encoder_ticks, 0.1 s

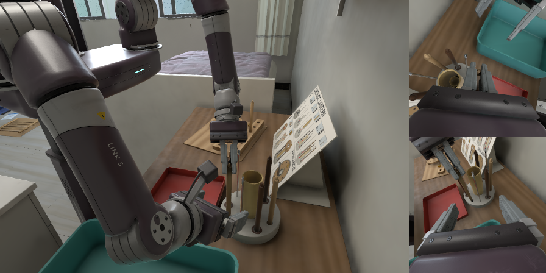R joints 13 57 57 31 -118 -67 -142, 508 -109 225, 5 82 -57, 100 -7 -1, 94. L joints -6 35 63 70 114 38 15, 469 17 220, 34 -61 -72, -87 -49 0, 13. Torso joints 905. Base. Camera 666 -402 598, -46 72 -52, 86 51 -4
2200,2697,2698,2405,703,1287,429,94,1977,2452,2764,2844,3345,2482,2223,13,905,0,0,2048

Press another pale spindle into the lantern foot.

2200,2697,2698,2405,703,1287,429,94,1976,2458,2762,2838,3346,2481,2224,0,905,0,0,2048
